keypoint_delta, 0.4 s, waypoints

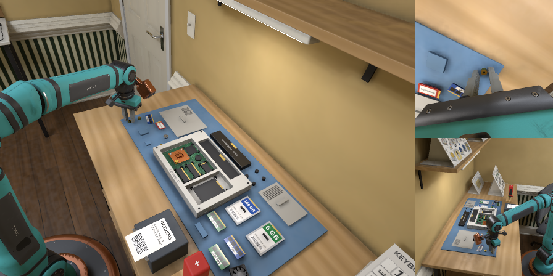R -285 720 888, 0 100 0, -96 0 30, 22. Base. Camera 743, 6 67 74, 100 -8 0

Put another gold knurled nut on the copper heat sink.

R501501500487499504512499496
